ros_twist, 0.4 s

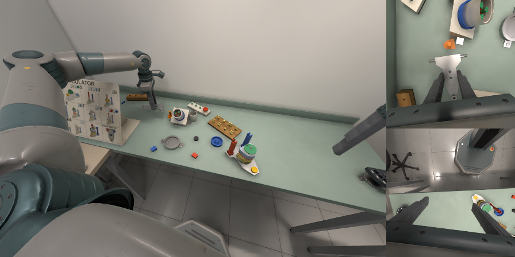R 439 -280 299, 0 0 -100, 0 100 0, 128. L 602 524 83, 1 0 -100, -88 -48 0, 37. Base. Head 25 47. Camera 127 36 562, 62 29 -73, 43 -90 0

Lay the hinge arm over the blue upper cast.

right_twist: {linear: {x: 0.000, y: -0.001, z: 0.000}, angular: {x: 0.00, y: 0.00, z: 0.00}}
right_gripper: {position: 0.128}
left_twist: {linear: {x: -0.028, y: -0.187, z: 0.149}, angular: {x: 0.00, y: 0.01, z: 0.74}}
left_gripper: {position: 0.027}
cmd_vel: {linear: {x: 0.000, y: 0.000}, angular: {z: 0.000}}
head: {pan: 0.00, tilt: 0.00}
